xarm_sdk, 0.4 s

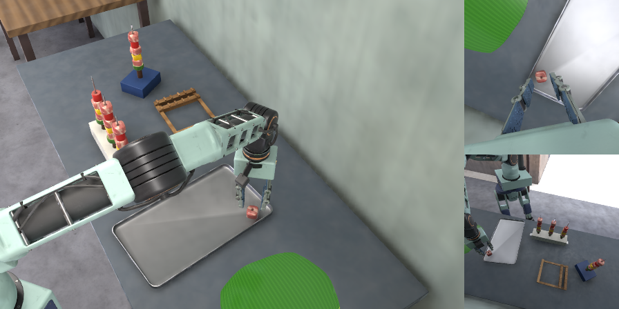R 539 -361 67, -1 0 -100, -18 98 1, 43. Base. Camera -187 -550 1042, 65 22 -73, 33 -95 1
arm.set_servo_cartesian([538.8, -361.4, 66.6, 179.7, -0.5, -169.8])
arm.set_gripper_position(266)
base.move(0.0, 0.0, 0.0)

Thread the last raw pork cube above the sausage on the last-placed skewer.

arm.set_servo_cartesian([539.8, -360.7, 36.5, 179.8, -0.4, -169.8])
base.move(0.2, 0.2, 0.0)
